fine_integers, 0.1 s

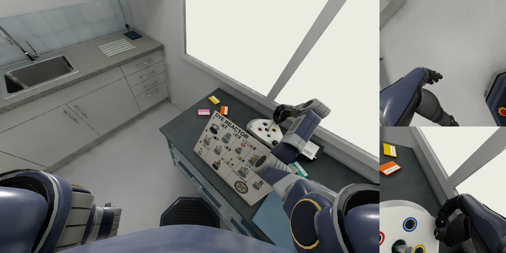R 579 -479 982, -1 -1 -100, 99 -17 0, 26, tips 16 26 124, 24 67 125, 6 67 125, -10 41 59, -21 39 54. L 29 467 594, -38 -44 -81, -38 -72 57, 96, tips 15 12 123, 21 -106 124, 4 -106 125, -13 -107 122, -28 -104 102. Base. Camera 104 3 1571, 57 2 -82, 4 -100 0
57881,-47929,98199,23970,20264,-149,2622,1557,2612,12380,2416,6727,12513,551,6742,12487,-973,4096,5893,-2133,3927,5391,2890,46719,59417,24686,-6651,-3602,9600,1506,1201,12308,2110,-10567,12423,400,-10621,12530,-1254,-10689,12155,-2815,-10438,10221,0,0,0

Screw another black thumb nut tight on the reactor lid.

57956,-47940,98242,18815,25197,-54,2620,1569,2587,12383,2397,6628,12496,651,6741,12487,-973,4147,6287,-2141,3941,5760,2905,46732,59419,24689,-6651,-3600,9600,1505,1198,12309,2110,-10566,12424,400,-10619,12530,-1254,-10691,12154,-2814,-10437,10222,6,8,0
